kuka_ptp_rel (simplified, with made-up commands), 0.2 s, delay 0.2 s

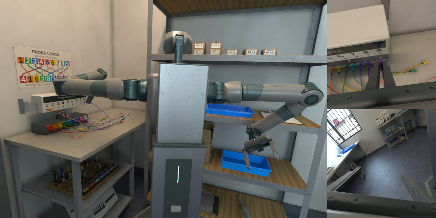R joints 69 111 -134 136 -84 93 -101, -118 -427 819, -89 31 -33, 45 66 -60, 128. L joints 83 78 -71 107 -119 104 -91, 545 636 982, 19 46 -87, 92 -39 0, 11. Torso joints 622. Base. Camera -889 128 1235, 98 -7 -20, -6 -100 4

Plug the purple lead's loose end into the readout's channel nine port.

L: PTP_REL {A1 -0.05, A2 0.05, A3 0.19, A4 -2.03, A5 0.05, A6 -1.16, A7 -1.68}
L: GRIP(0.0)
